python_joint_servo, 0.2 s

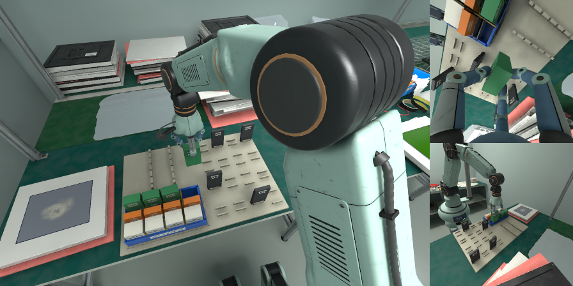R joints -18 21 90 -2 62 19, 468 159 945, -5 1 -100, 100 0 -5, 31, tips 0 -28 147, 17 12 145, -16 12 145. Torso joints 191. Base. Camera 52 190 1437, 63 -17 -75, -26 -96 0
arm.servo_j([-0.316, 0.360, 1.566, -0.039, 1.082, 0.326])
arm.gripper.move(0.031)
arm.move_thumb(0.000, -0.028, 0.147)
arm.move_index(0.017, 0.012, 0.145)
arm.move_middle(-0.016, 0.012, 0.145)
torso.move(0.191)
base.move(0.000, 0.000, 0.000)

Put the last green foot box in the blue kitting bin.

arm.servo_j([-0.389, 0.262, 1.695, -0.045, 1.061, 0.402])
arm.gripper.move(0.016)
arm.move_thumb(0.000, -0.021, 0.144)
arm.move_index(0.014, 0.008, 0.143)
arm.move_middle(-0.012, 0.007, 0.143)
